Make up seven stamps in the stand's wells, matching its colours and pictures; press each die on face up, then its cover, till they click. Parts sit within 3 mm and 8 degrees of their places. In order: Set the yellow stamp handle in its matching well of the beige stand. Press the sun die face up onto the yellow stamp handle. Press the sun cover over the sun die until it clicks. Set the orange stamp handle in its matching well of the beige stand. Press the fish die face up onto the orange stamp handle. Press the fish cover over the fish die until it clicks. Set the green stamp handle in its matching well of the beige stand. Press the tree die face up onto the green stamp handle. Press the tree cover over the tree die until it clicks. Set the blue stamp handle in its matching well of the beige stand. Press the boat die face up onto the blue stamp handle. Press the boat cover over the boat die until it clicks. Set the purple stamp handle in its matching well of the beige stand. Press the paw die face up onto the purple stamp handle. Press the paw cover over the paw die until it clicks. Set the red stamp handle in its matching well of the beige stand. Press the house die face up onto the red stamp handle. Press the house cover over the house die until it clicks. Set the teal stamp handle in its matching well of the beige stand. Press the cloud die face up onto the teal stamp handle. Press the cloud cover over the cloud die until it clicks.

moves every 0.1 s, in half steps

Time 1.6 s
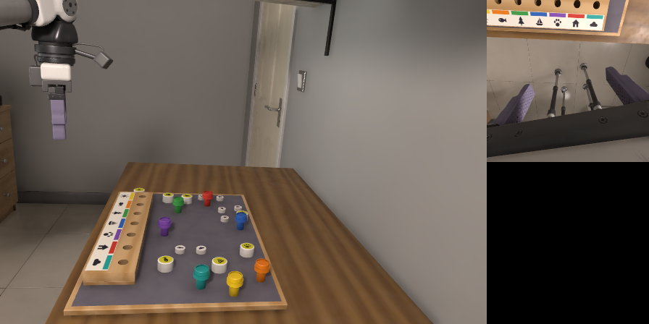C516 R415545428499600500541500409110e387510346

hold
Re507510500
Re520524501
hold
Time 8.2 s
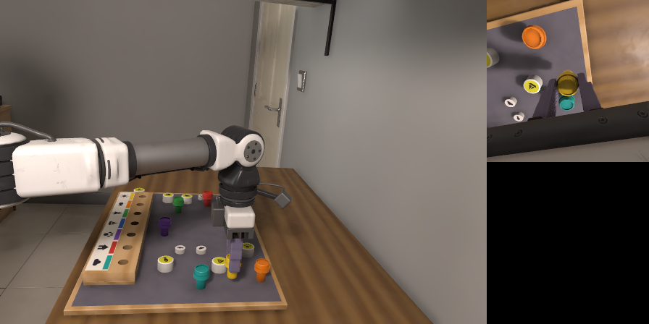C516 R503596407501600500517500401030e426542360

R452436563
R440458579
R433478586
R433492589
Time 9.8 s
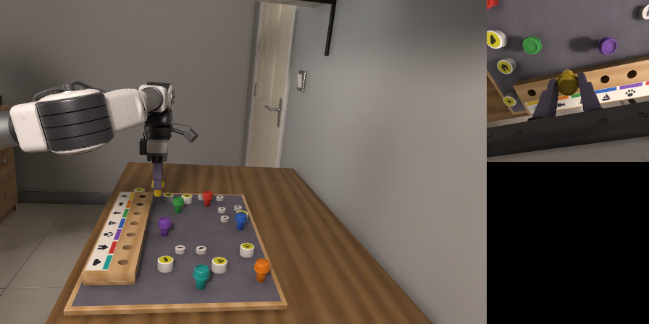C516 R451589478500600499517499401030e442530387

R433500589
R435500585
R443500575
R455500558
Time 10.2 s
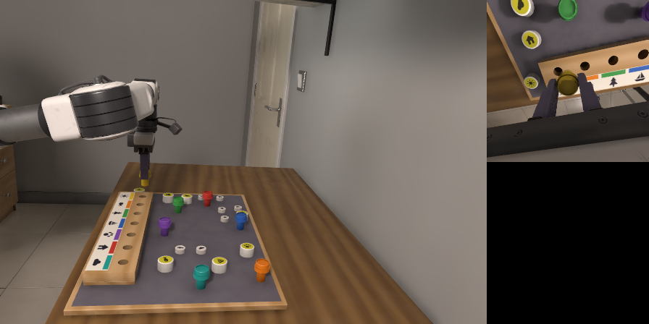C516 R439589495500600499517499401030e446528404

R472498540
R483498522
hold
hold
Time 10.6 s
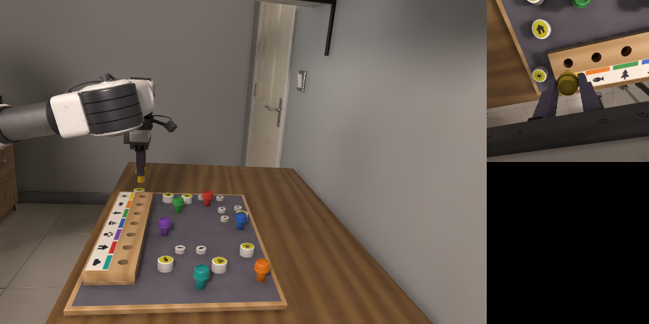C516 R436588499500600500516499401030e447528410

hold
R504522499
R507542500
R507552500
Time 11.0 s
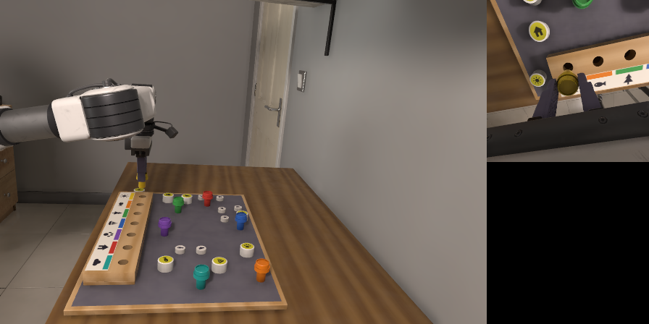C516 R437593499500600500517500401030e447530410

R504546499
R502536499
R502524499
R502522499
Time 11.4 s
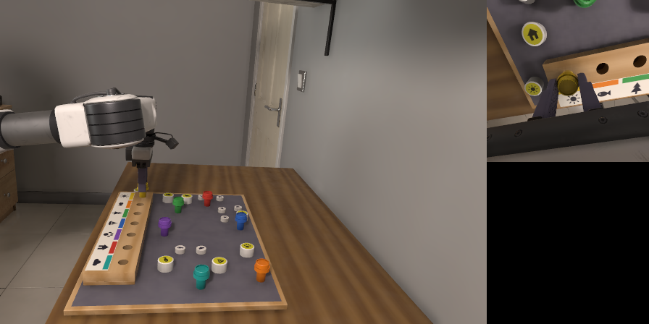C516 R437601499500600500517500401030e448533410

R500524500
R500522500
R500516500
R500508500
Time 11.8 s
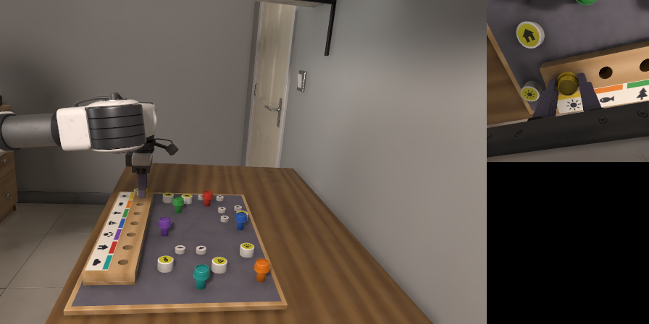C516 R437605499500600500517500401030e449536410

hold
hold
R500502500501500502514
hold
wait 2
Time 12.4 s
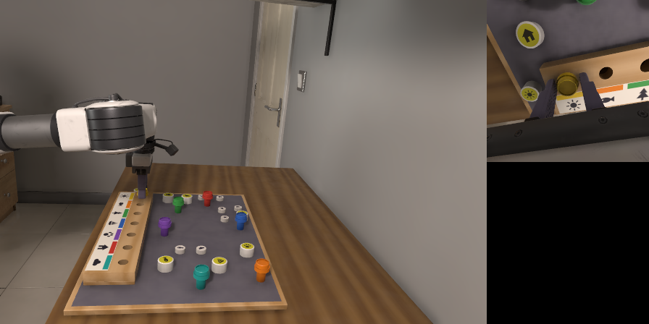C516 R437605499500600500517500401043e449536410

hold
hold
R500492500
R500478500
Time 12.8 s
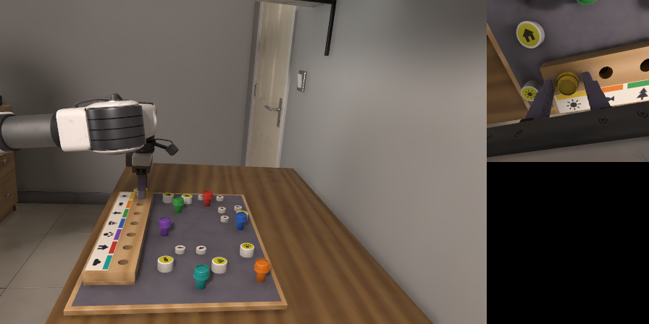C516 R437605499500600500517500401044e449536410

R500452500500500500491
R500424500
R521422495
R557444487
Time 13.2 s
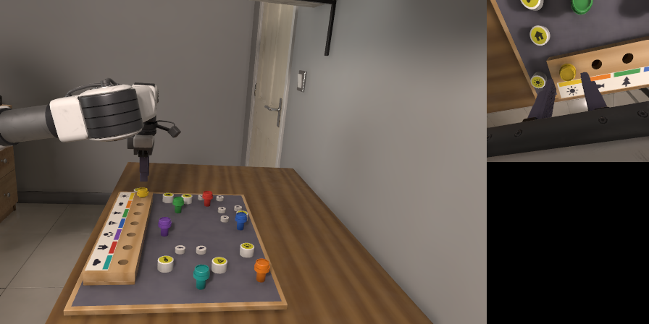C516 R440590498500600500517500401035e447530409

R587472481
R602490477499500498500
R608498476
R608500476
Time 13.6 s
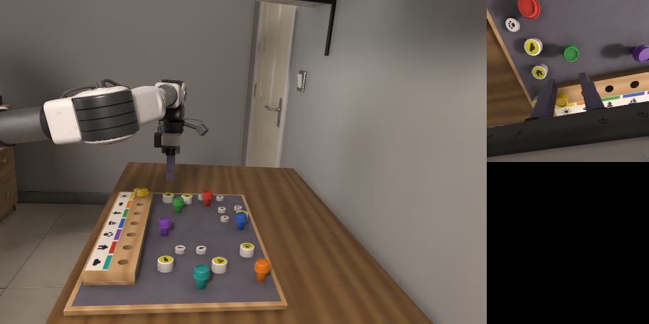C516 R458588494500600500517500401035e447530405

R608500476
R608500476
R606508477
R603520476
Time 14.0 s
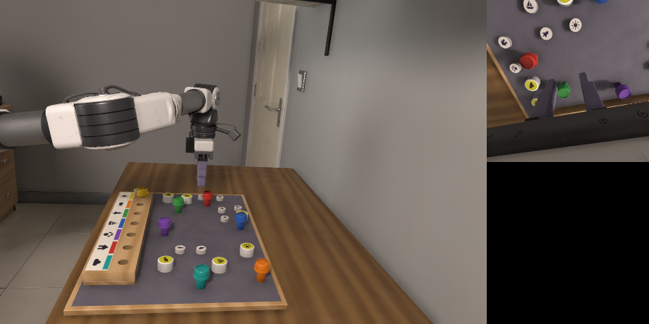C516 R482589487500600500517500401035e447533405

R593534479
R574544484
R552546490
R530536494
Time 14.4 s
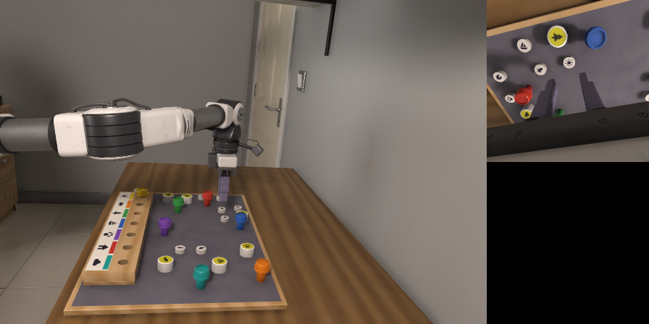C516 R496598484499600500517500401035e449538407

R515520497
R504508499
hold
hold
hold
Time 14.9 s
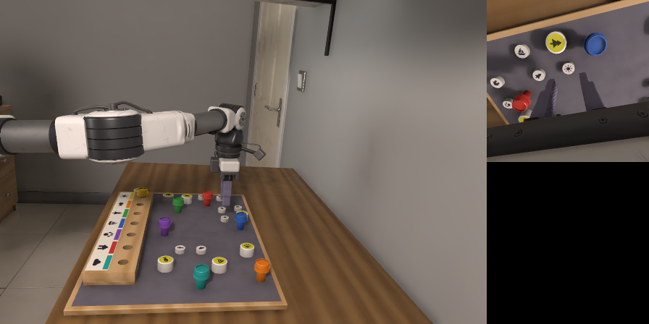C516 R497599484500600500517500401035e449539408

R503512500
R504528499
R503548498
R502558499
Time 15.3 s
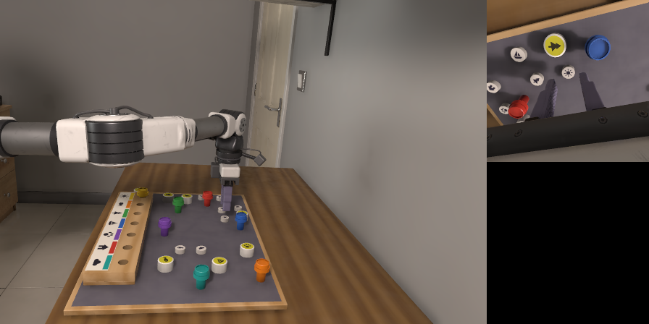C516 R497604484500600500517500401035e449542408

R502550499
R500534500
R500514500
hold
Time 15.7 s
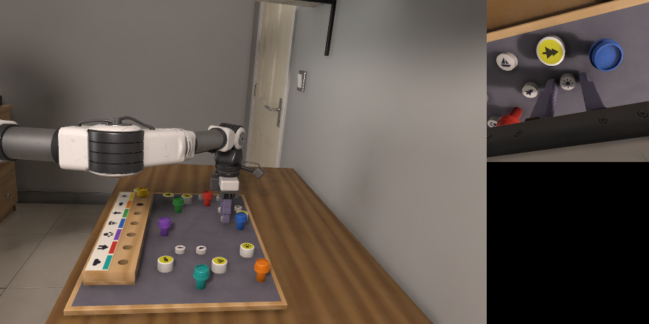C516 R497612484500600500517500401035e449546408

hold
R500500500500500500465
hold
hold
hold
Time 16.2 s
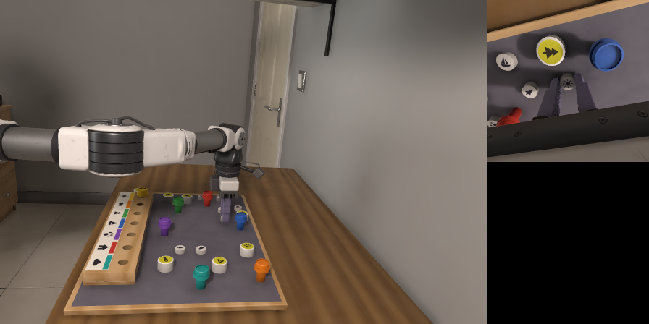C516 R497612484500600500517500401022e449546408

hold
hold
R500492500
R497478500
R487454502
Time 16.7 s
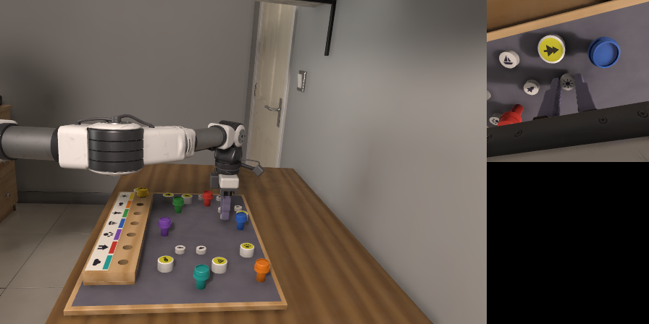C516 R497610484500600500517500401021e449545408

R470430506
R446422514
R421436519
R403460522
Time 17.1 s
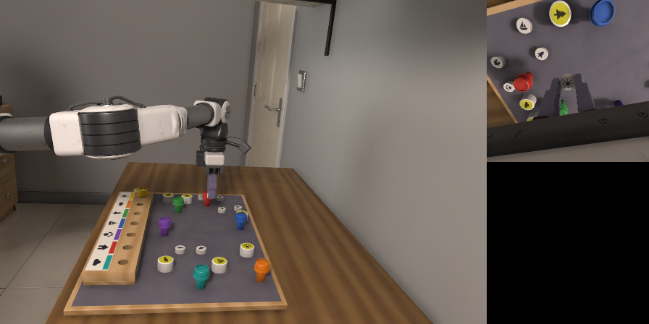C516 R485595487501600500517500401021e448537405

R394480523
R391492526
R388498525
R388500525
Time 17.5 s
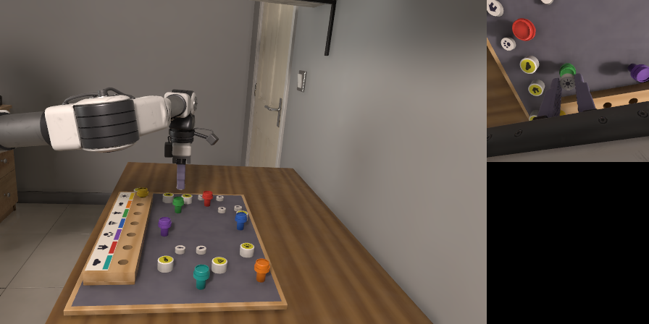C516 R462594492501600500517500401021e447533404

R389500527
R395500525
R406502522
R426502516
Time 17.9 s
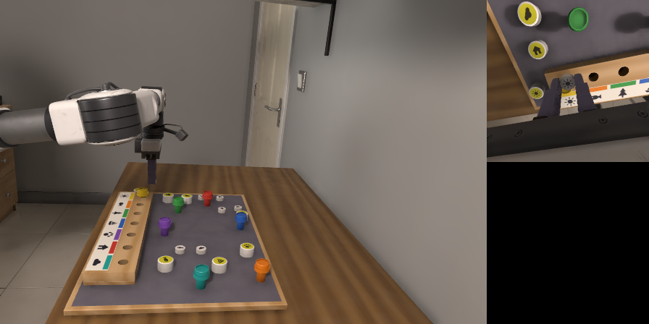C516 R442594497501600500517500401021e447531407

R449500511
R473500507
R490500502
R498500501501500502500
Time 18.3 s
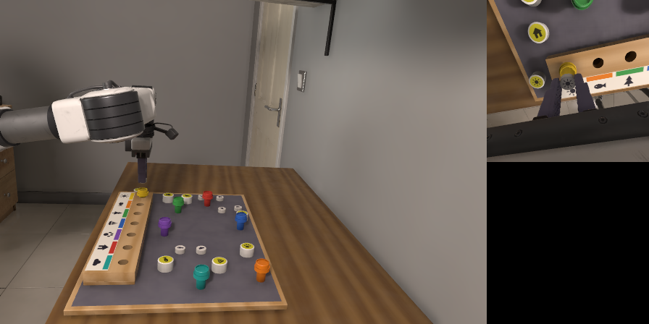C516 R437594499500600500517500401021e448531410

hold
hold
R502518499
R502536499
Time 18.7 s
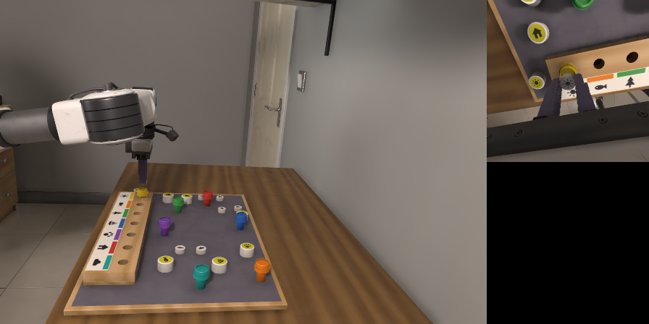C516 R437595499500600500517500401021e448531409

R500536500
R501522502
R500516500
R500516500
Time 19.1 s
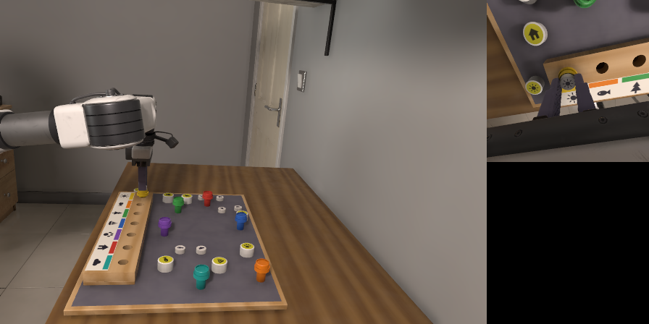C516 R437599499500600500517500401021e448534410

R500520500
R500526500
hold
hold
R500516500
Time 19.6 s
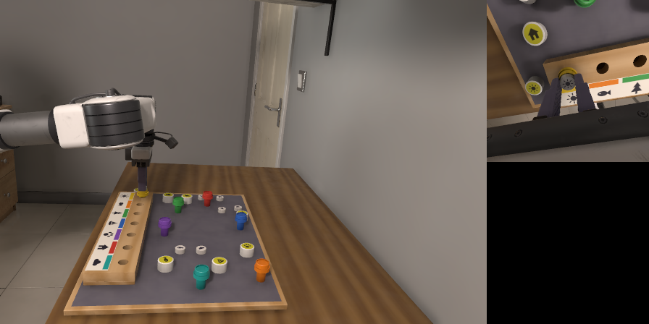C516 R437600499501600501517501401021e448534410

R500508500
R500500500
R500494500
R500492500
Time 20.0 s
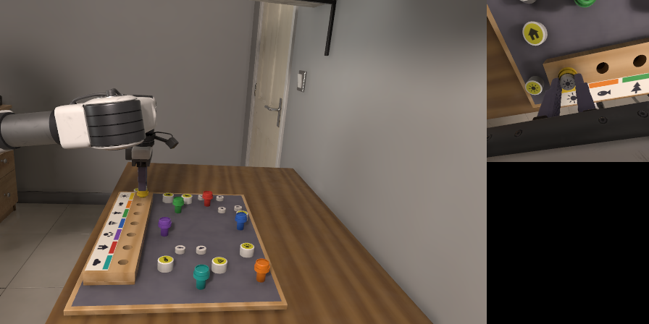C516 R437600499500600500517500401021e448534410

hold
hold
hold
R500504500
R500508500500500500514
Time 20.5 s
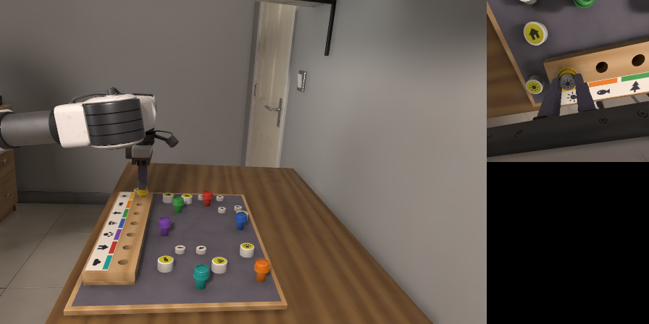C516 R437599499500600500517500401021e448533410

hold
hold
hold
hold
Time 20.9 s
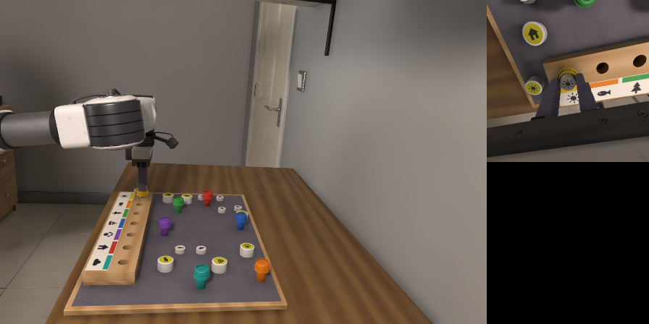C516 R437600499500600500517500401032e448534410

hold
R500498500500498500510
R498490504500492500500
R495484511500484500500
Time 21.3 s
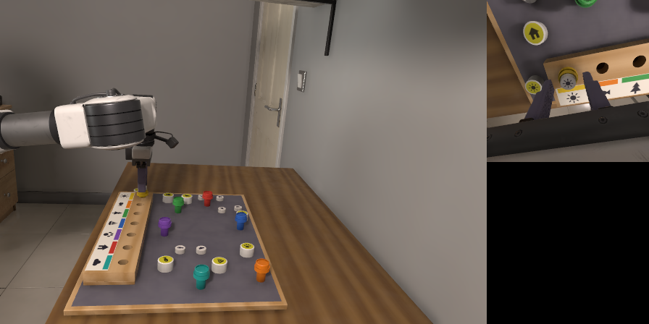C516 R437599499500600500519500402045e448534410

R493484517500474500500
R491488521500466500500
R489492522500462500500
R489494522499462498500
